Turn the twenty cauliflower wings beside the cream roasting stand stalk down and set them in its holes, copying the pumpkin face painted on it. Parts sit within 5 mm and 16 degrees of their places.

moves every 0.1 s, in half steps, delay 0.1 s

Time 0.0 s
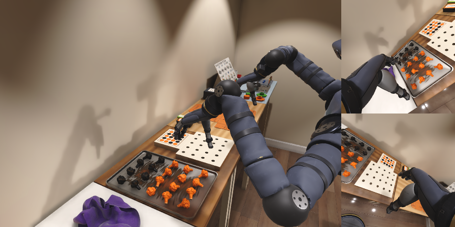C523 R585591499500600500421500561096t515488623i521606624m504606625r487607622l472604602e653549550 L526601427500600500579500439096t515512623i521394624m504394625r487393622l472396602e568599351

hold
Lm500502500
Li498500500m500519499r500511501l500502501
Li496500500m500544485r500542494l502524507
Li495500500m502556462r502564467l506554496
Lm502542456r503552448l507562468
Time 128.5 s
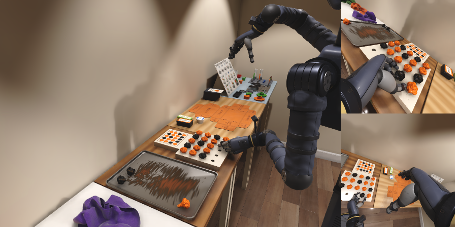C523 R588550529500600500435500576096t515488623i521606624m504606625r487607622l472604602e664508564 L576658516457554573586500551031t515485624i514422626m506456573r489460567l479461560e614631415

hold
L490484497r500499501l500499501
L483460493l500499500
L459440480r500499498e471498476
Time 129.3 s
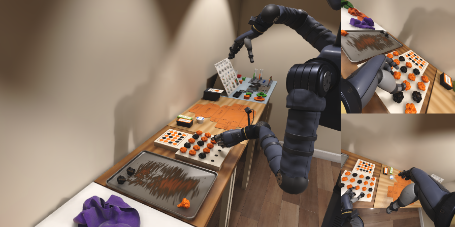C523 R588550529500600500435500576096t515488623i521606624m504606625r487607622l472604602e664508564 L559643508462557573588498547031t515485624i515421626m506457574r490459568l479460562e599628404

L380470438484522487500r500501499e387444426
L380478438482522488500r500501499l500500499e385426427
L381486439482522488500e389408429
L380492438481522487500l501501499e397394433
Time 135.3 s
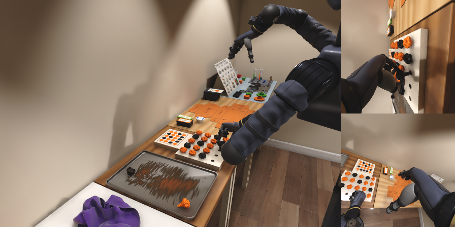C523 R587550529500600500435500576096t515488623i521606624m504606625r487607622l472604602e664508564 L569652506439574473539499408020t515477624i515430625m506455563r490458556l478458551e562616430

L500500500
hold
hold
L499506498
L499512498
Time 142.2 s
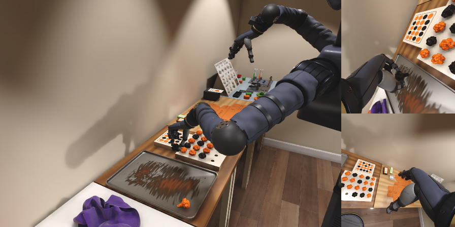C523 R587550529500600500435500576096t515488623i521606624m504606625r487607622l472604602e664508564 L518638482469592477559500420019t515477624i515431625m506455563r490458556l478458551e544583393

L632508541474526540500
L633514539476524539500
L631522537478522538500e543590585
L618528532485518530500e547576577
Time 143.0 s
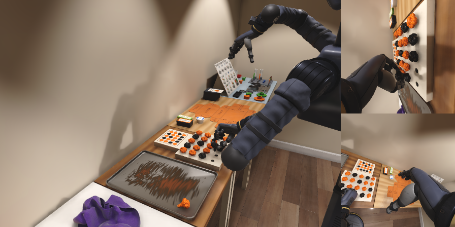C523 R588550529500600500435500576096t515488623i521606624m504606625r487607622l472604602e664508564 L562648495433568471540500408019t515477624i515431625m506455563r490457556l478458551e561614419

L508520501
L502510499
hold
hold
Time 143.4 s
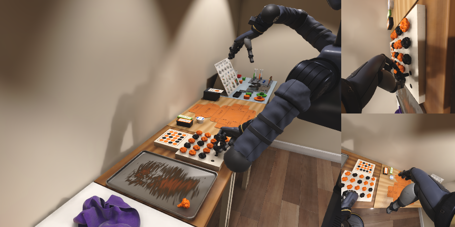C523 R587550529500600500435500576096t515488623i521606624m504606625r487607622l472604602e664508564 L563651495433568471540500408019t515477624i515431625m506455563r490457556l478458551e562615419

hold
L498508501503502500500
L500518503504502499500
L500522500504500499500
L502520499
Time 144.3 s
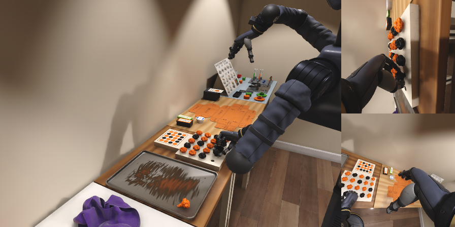C523 R587550529500600500435500576096t515488623i521606624m504606625r487607622l472604602e664508564 L563657495433569473539502408019t515477624i515430625m506455563r490457556l478458551e563616417

L500504500t499502500i500498500
Lt500503500i501497500
Lt500504500i500496500
Lt500506500i500494500m500501505r500502504l500501502
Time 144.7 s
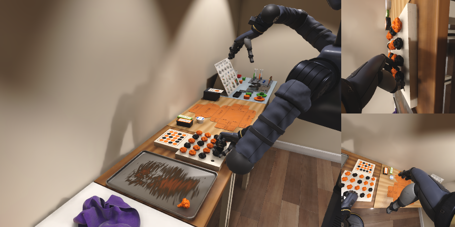C523 R587550529500600500435500576096t515488623i521606624m504606625r487607622l472604602e664508564 L563658495433569473539502408024t515480624i515427626m506455563r490457556l478458551e563616417

Lt500504500m500502507r500501503l501503503
Lm500502508r500502507l501502505
Lm500500506l501501503
L495488493m500499504r500500504
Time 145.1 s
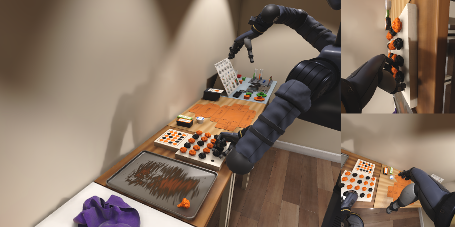C523 R587550529500600500435500576096t515488623i521606624m504606625r487607622l472604602e664508564 L563658495433569473539502408030t515484624i515422626m506457571r490459561l479461555e563616417

L490468483500498497500r500500502l500500502e482484488
L480460468504482492500m500500502r500500502e482482481
L469464453510460483500r500500502
L461472444514444475500r500500502l501500502
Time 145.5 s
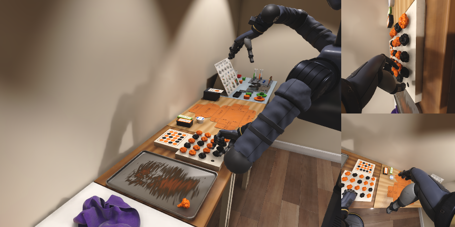C523 R587550529500600500435500576096t515488623i521606624m504606625r487607622l472604602e664508564 L560652490439573469548503412030t515485624i515422626m506456574r490459565l478461558e561613413

L460478443520434473500
L461484444526430474500
L462488443528430478500
L460490440530428484500e512494455
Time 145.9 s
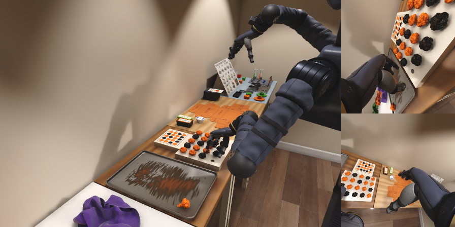C523 R587550529500600500435500576096t515488623i521606624m504606625r487607622l472604602e664508564 L552648476477590462587502451030t515485624i515422626m506457574r490459566l479461559e563613405

L462492439534428489500
L463496438534430493500
L465498437535430497500
L466498438536430502500
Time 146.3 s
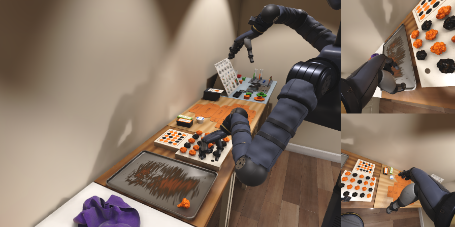C523 R587550529500600500435500576096t515488623i521606624m504606625r487607622l472604602e664508564 L546647465498597478600502496030t515485624i515422626m506457574r490459566l479461559e569611393

L468498437536430506500
L468500437534428513500
L471502438532428517500e557510470
L472504439529430521500e558512479
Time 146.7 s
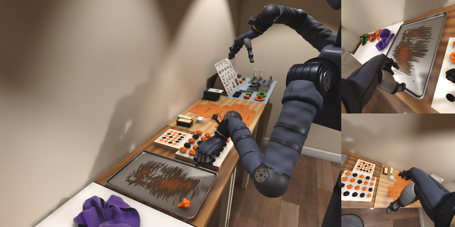C523 R587550529500600500435500576096t515488623i521606624m504606625r487607622l472604602e664508564 L539647452497600504588501548030t515485624i515422626m506457574r490459566l479461559e581612383

L473506441526430523500e564518489
L474506442524428527500e561524503
L475508444519428531500e556526514
L474510445514430534500e550530526
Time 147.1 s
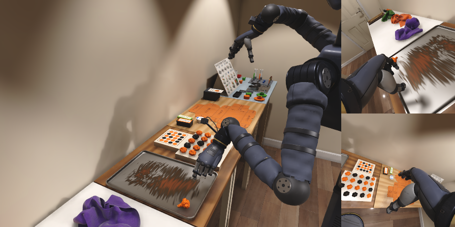C523 R587550529500600500435500576096t515488623i521606624m504606625r487607622l472604602e664508564 L531648438469594515545500589030t515485624i515422626m506457574r490459566l479461559e594617383

L473510448511430536500e561542552
L471512445507436531500e570548571
L467516440503450525500e560538568
L470518443500468517500e539520541
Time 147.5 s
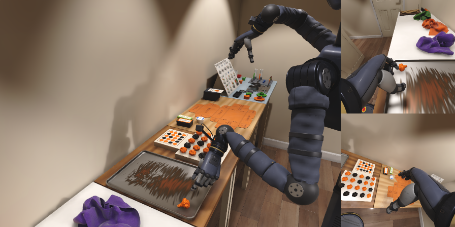C523 R587550529500600500435500576096t515488623i521606624m504606625r487607622l472604602e664508564 L525650427446584502504500600030t515485624i515422626m506457574r490459566l479461559e607625395

L474516452e516504508
L481514467
L490512483
L497506495
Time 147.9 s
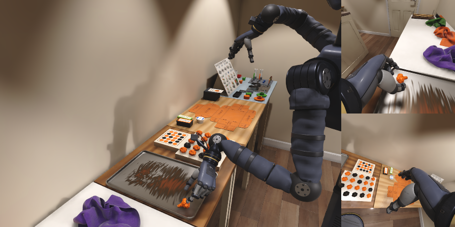C523 R587550529500600500435500576096t515488623i521606624m504606625r487607622l472604602e664508564 L520654417442581497494500600030t515485624i515422626m506457574r490459566l479461559e609626396

L500502500
hold
hold
hold
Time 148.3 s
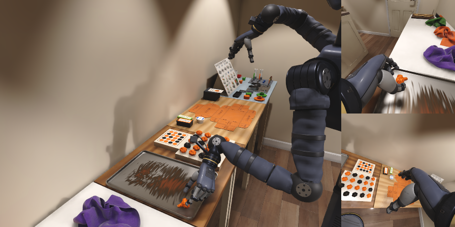C523 R587550529500600500435500576096t515488623i521606624m504606625r487607622l472604602e664508564 L520654417442581497495500600030t515485624i515422626m506457574r490459566l479461559e610626396

L500516500500498500500
L500532503
L501536504
L501530502t500496500i500505500
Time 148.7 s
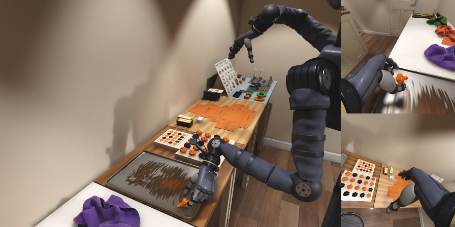C523 R587550529500600500435500576096t515488623i521606624m504606625r487607622l472604602e664508564 L520659417442581496494500600030t515485624i515422626m506457574r490459566l479461559e610626397

L502520499t500488500i500513500
L502510499
Lt500490500i500507500
Lt501498499i501505498m500500499
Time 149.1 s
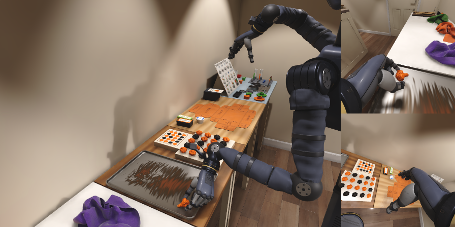C523 R587550529500600500435500576096t515488623i521606624m504606625r487607622l472604602e664508564 L520662417442581496494500600021t515479625i515429626m506457574r490459566l479461559e611626398

Lt500494498i501509497m500500497r500500497l500500498
Lt500493498i501510497
L498496501t500490498m500500497r500500497l501500497
L500476507500502500500i501508499m500500497r500500497l501499497e491498494
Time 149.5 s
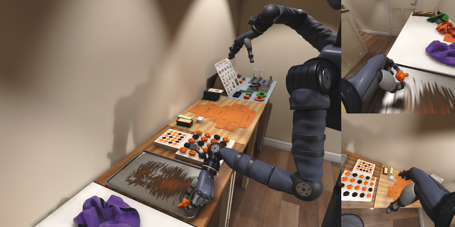C523 R587550529500600500435500576096t515488623i521606624m504606625r487607622l472604602e664508564 L520663417442581496494500600020t515479624i515431625m507457572r490459564l479461558e611626398

L504456517500508497500m500500497r500500497e488496486
L507448531499530488500
L508450543498550480500i501509498m500500497r500500497l500500498
L509458550494562475500e473474451
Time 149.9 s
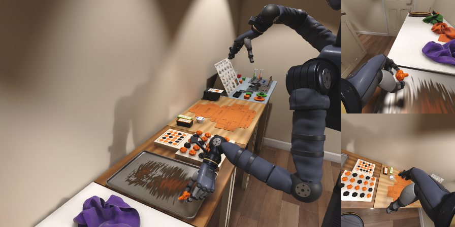C523 R587550529500600500435500576096t515488623i521606624m504606625r487607622l472604602e664508564 L521654423447585505509500600020t514478624i515431626m507457569r490459561l479460555e608624392

L508466553490568473500e461470449
L510472556489572474500t501492499m500500497r500499497l500499498e453468455
L513476560486572476500e448468461
L513480560481570477500e440468471
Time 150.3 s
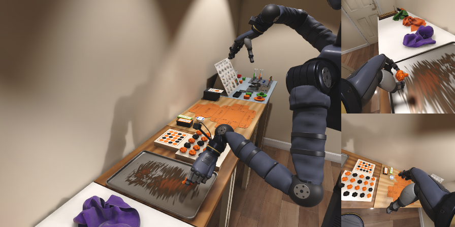C523 R587550529500600500435500576096t515488623i521606624m504606625r487607622l472604602e664508564 L524647435471594519556501583020t514479624i515431625m507456565r490459558l479460552e599618383

L514484561478570479500t501490498m500499498r500499499l500499499e435468480
L517486562477570482500e432470487
L521486561475572486500e431470492
L523490560473572490500t501492499r499499499e431470500
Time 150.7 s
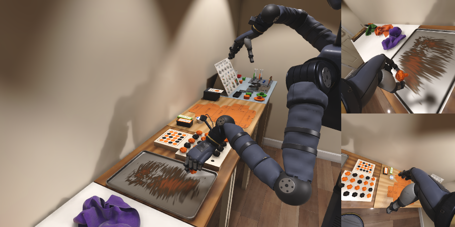C523 R587550529500600500435500576096t515488623i521606624m504606625r487607622l472604602e664508564 L528644448494599511590501543020t514479624i515431625m507456563r490458557l478458551e584611380

L524492559474570494500e434470507
L529494558473570497500
L534496555471570501500t501490498
L535498553472570505500
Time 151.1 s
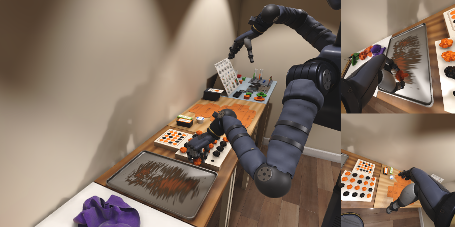C523 R587550529500600500435500576096t515488623i521606624m504606625r487607622l472604602e664508564 L534643460499600491600500490021t514479624i515431625m507455563r489457556l478458551e570606383

L539500551474570508500
L541502547476572512500t501492499
L543504543476572514500
L544508542479570519500
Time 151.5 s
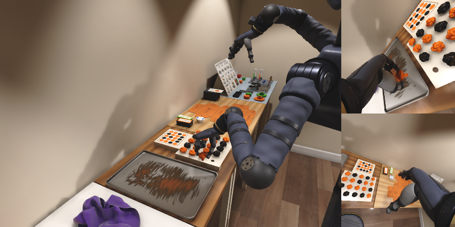C523 R587550529500600500435500576096t515488623i521606624m504606625r487607622l472604602e664508564 L542643470482595475581500441021t515479624i515431625m507455563r489457556l478458551e563603387

L546512541482568520500t501490498
L549516541487558519500
L549522541492544516500
L540528533496524508500
